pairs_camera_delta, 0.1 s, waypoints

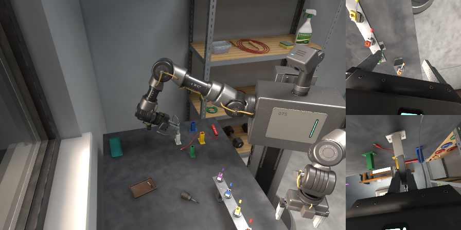R 20 69 1377, 80 35 49, -23 -57 79, 17. L 422 356 816, 1 81 58, 97 13 -20, 110. Base. Camera 975, -1 -81 -58

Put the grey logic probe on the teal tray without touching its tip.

R: position x=+0 y=-41 z=-29 grip=-17 | L: position x=+1 y=+0 z=-1 rotation rx=+0.0 ry=+0.0 rz=+0.1 | base forward=+0 left=+0 turn_left=+0.0
